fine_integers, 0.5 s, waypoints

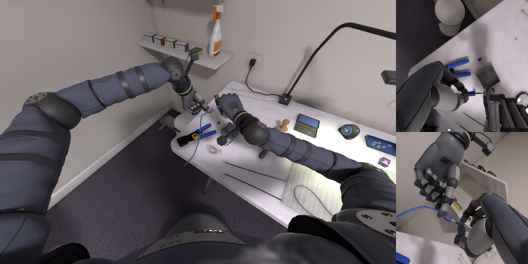R 556 -140 939, 74 9 -67, 60 36 71, 0, tips 18 35 106, 19 56 108, 7 45 63, -10 43 56, -22 42 51. L 538 -90 936, -32 -74 -59, -61 -31 73, 0, tips 14 -41 124, 17 -53 126, 7 -45 62, -10 -43 56, -22 -42 51. Base. Head -6 52. Camera 125 -8 1319, 62 -6 -78, -10 -100 0
55574,-13956,93937,13264,20165,6937,0,1785,3531,10625,1859,5579,10773,678,4464,6317,-1018,4283,5609,-2206,4155,5112,53823,-8981,93581,19997,-9200,266,0,1373,-4098,12417,1665,-5295,12561,653,-4550,6239,-1022,-4303,5617,-2224,-4199,5093,0,0,0,-986,9015

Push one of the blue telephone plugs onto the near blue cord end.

55398,-13443,93829,13263,20164,6940,56,1862,4229,10301,1988,4940,10383,677,4470,6403,-1027,4299,5577,-2156,4155,5156,53850,-8994,93516,19997,-9200,264,0,1650,-5187,12033,1813,-4168,12133,652,-4552,6231,-1032,-4317,5603,-2147,-4104,5177,-11,1,-7,-979,9016
